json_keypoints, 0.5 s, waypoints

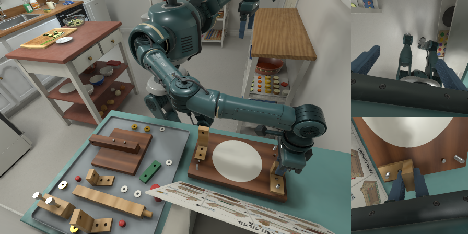R 618 -338 85, 1 0 -100, -26 97 0, 18. L 313 163 286, 0 0 -100, 0 -100 0, 110. Base. Camera 544 -719 613, -45 55 -70, 83 55 -10
{"right": {"points": [616.5, -337.7, 205.2, 622.6, -355.8, 85.3, 613.0, -319.4, 85.2]}, "left": {"points": [312.6, 163.2, 406.5, 312.6, 98.1, 286.5, 312.5, 228.1, 286.4]}, "base": [0.0, 0.0, 0.000]}

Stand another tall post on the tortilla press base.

{"right": {"points": [616.1, -338.9, 205.2, 624.5, -363.2, 85.0, 611.1, -312.3, 85.3]}, "left": {"points": [312.7, 163.1, 406.5, 312.7, 98.0, 286.6, 312.6, 228.0, 286.4]}, "base": [0.1, -0.2, 0.001]}
